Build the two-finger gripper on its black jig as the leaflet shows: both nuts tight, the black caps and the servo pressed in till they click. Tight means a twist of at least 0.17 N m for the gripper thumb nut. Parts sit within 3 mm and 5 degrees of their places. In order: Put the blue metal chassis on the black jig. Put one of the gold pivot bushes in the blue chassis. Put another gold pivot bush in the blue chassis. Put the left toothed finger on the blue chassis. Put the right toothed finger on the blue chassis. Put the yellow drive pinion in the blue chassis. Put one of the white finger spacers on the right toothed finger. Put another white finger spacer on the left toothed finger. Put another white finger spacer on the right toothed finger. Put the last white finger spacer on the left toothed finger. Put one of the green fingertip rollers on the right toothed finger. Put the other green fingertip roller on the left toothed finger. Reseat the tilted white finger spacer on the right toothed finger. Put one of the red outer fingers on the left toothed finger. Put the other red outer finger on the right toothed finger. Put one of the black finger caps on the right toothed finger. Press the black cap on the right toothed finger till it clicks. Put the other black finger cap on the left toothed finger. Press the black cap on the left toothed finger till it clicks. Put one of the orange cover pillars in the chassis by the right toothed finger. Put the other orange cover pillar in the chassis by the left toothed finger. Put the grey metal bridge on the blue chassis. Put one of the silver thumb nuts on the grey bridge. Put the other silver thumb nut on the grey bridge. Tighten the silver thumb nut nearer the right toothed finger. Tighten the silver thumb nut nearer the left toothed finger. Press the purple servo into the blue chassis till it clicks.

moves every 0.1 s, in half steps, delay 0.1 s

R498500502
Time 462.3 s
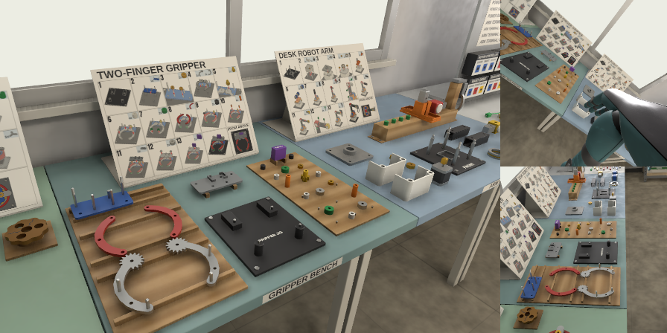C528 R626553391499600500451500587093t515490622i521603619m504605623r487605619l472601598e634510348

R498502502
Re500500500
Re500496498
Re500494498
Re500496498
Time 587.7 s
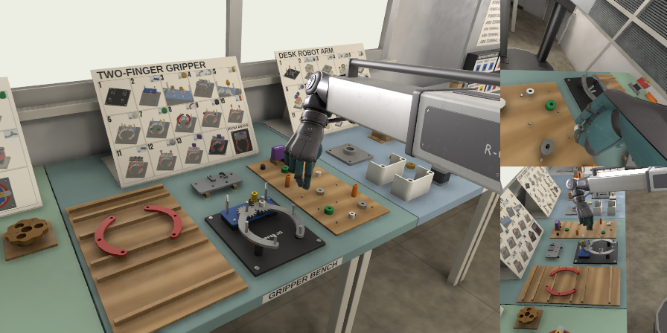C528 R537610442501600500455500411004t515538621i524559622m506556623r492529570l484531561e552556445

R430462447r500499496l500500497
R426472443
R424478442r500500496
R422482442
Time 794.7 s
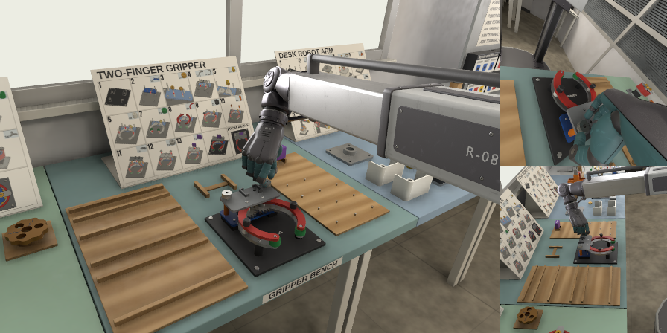C528 R515609433500600500463500407011t517526604i517569606m506536587r492531578l482532570e531556438

Rt500505500i501495500
Ri501495499
Ri501495499
Ri500496499
Rt500501500i500499500
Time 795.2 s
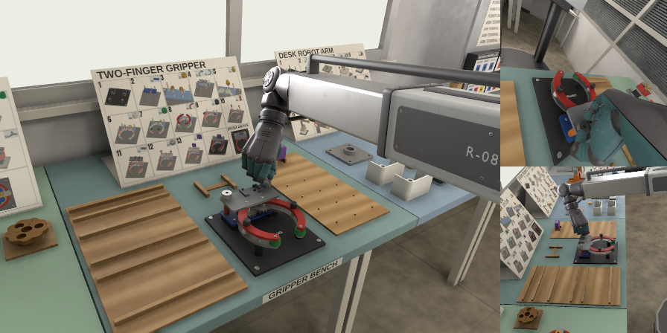C528 R515609433501600500462500407003t517532604i518563605m506536587r492531578l482532570e531556438

Rt500502500i500501500
Rt500500499i500499499
Rt500501498i500495498m500500499r500500498l501500499
Rt501502498i501495498m500499496r500499496l501499497
R500500502500504500500i501495498m500498496l501499496
R502500502500540500500t500504499i501495498m500498496r500499496l501499497
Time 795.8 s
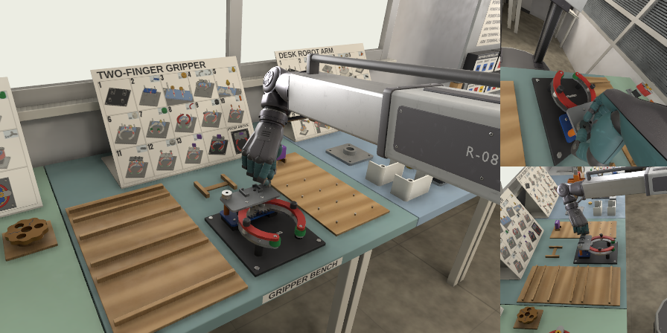C528 R515609433501600500461500408001t518532604i519562604m506535583r492530575l482532567e532556438

R502500502500584500500t500504498i501494497m500498496r500499496l501500497
R502500502500604500500t500505498i501493497m500499496r500499496l501500497
R502500500500608502500t500506497i501492497m500499496r500499496l501500497
R502502500500608502500t500507497i501492496m500499496r500499496l501500497
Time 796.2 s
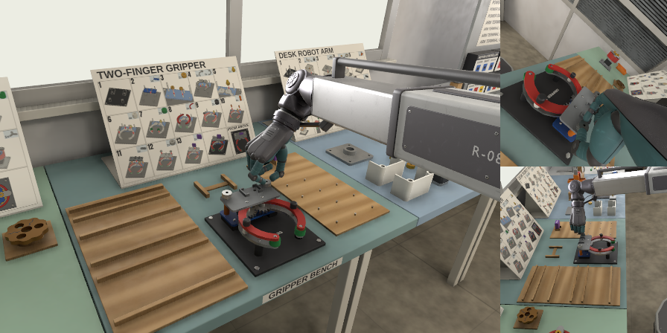C528 R515609433501600499410500456000t518533604i518562605m506533579r492529571l483531563e546555426

R502502500500608502500t501507496i502491495m500499496r500499496l501500497
R502502500502608502500
R502502498502608500500t501509496i502490495m500500496r500500496l501500498
R502502498502606500500
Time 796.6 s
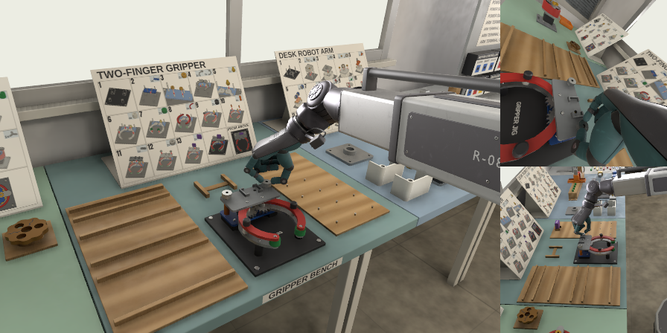C528 R515609432500600498407500536000t518533604i519562604m506532574r492528567l483531559e551555404

R502502498502604500500m500500497r500500497l500500498
R500502498502598500500
R497502496502592500500t500509495m500500498r500500497
R497502496502590500500
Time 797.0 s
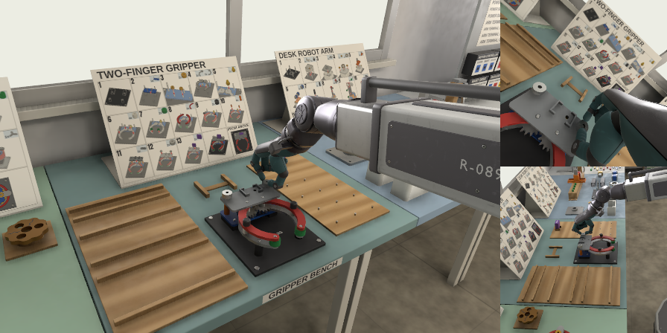C528 R515609432499600499457501590000t517533604i519562605m507532571r492528565l483531557e542554388

R498502498502594500500
R498502498500598498500
R498502500500602498500
R498502500502606498500
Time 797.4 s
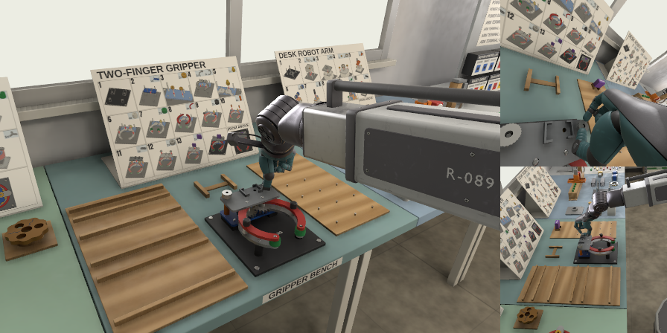C528 R515609432498600500530501595000t518533604i519562605m507533570r492528564l483531557e525554385

R496502501500608498500
R496502501500610498500
R498502500500608498500
R498502502498606498500
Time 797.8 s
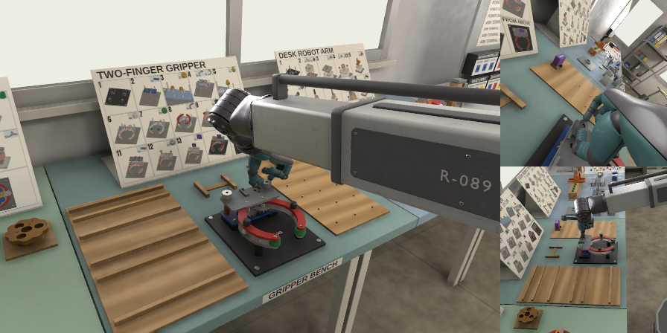C528 R515609432499600502591500542000t518533604i519562605m507533570r492528564l483531557e507555397

R498502502496608499500
R498500502498594498500
R498500502498552498500
R500500500498516500500
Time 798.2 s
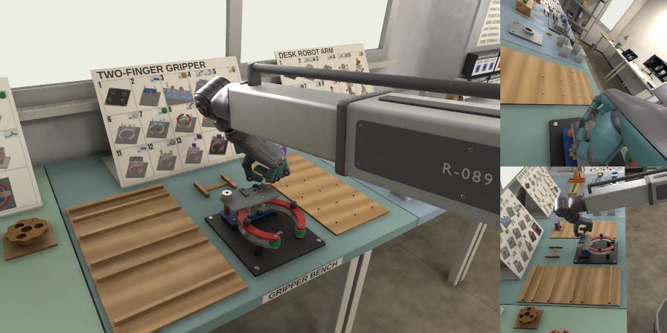C528 R514609432501600502598500480000t518533604i519562605m507533570r492528564l483531557e501556414

R500500500
hold
hold
Rt501508495i501491495l501500500
hold
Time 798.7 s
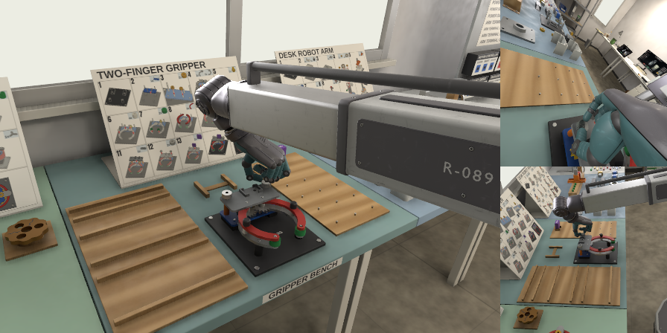C528 R514609432500600501598500479000t518533604i519562605m507533570r492528564l483531557e501556415

Rt501505497i501494497
R500498500t500501499i501499499r499500500l500500501
R500498502500486500500t499500500i500501500r500500501
R500498502500446500500t499499500r500500501
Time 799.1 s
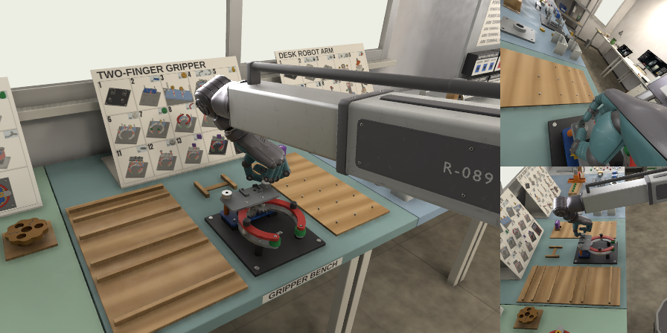C528 R514609432500600501598500481000t518533604i519563605m507533570r492528564l483531557e501555413

R502500500500410500500t500498500i500501500r500500499
R502500498500394500500t500497500i500503500m500500503r500500501l500500502
R502498498500392500500t500495501i499505501m500500504r500500503
R502498500502392500500t500495501i499505501m500502508r499501505l500500508
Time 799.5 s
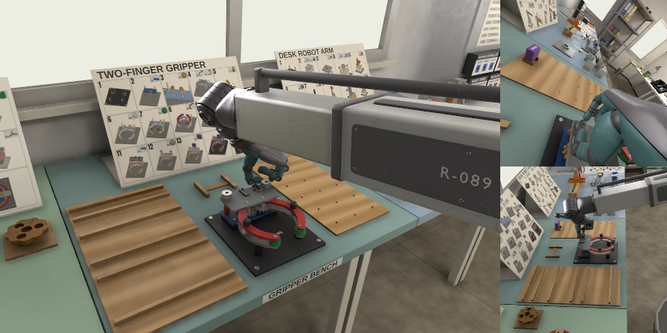C528 R514609432500600500589500546003t518530604i519565605m507532572r492528566l482531558e509555395

R504500501502392502500t500497499i499503500m500502510r499501505l500500505
R504500499500392502500i499501500m500503510l500500506
R504500499502392502500m500502507r500502505l500500505
R504498501502398502500m500501503r500502505
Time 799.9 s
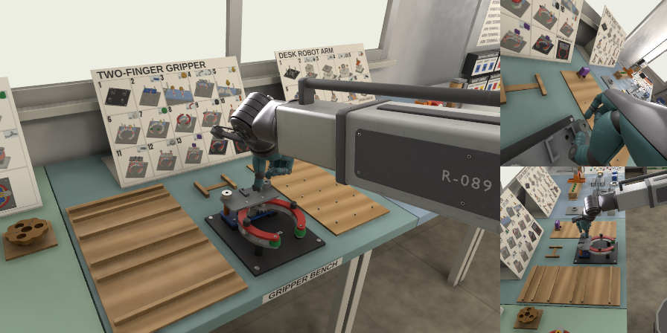C528 R514609432500600499526501597010t518527604i518569605m507535583r492529572l482531565e528554385

R504498503501402504500m500501502r500501503l500501504
R504498503501406504500r499501503
R505498505503410504500l500501502
R505500505500406502500r500500501l500501502
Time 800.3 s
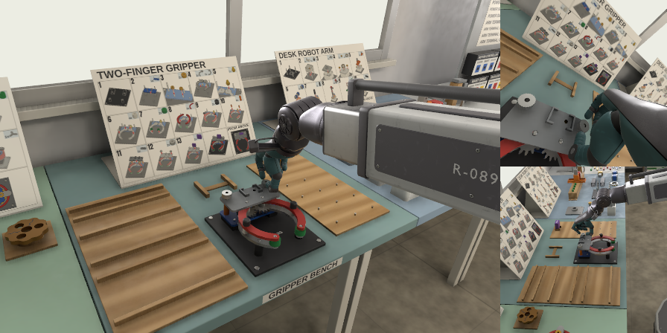C528 R515609432500600499454501589011t518527603i517569605m507536586r491531577l482531569e544554389

R503500506500402502500
R501498506499398504500m500500501
R501498506498394502500
R501500506498392502500
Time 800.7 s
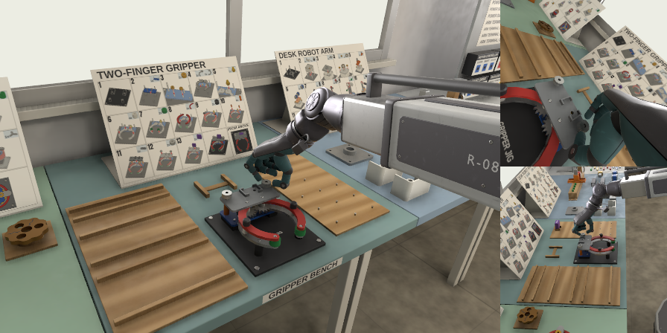C528 R515609432501600500405501532011t518527603i517569605m507536587r491531578l482532570e551554407

R501500506496392503500
R499498504496392501500
R499498504498392500500
R499500504498390500500
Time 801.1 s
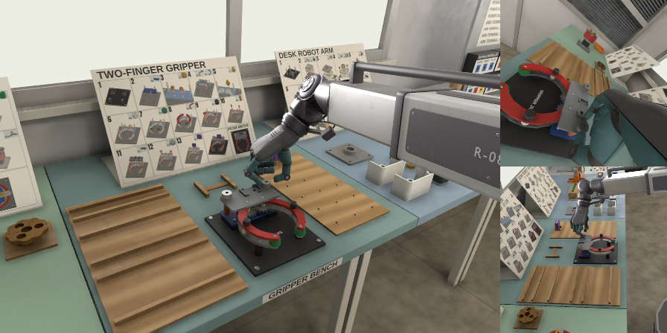C528 R515609432500600500412501452011t518527603i517569605m507536587r491531578l482532570e544555428

R498502502498392498500
R498502502498418498500
R500500502496462499500
hold
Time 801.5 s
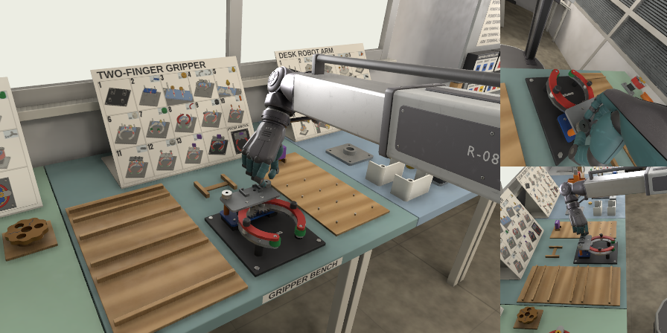C528 R515609433500600500461500408011t518527603i517569605m507536587r491531578l482532570e532556438

hold
R500500502500500500500
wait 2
Rt499503501i500496500
Rt500505500i501495499
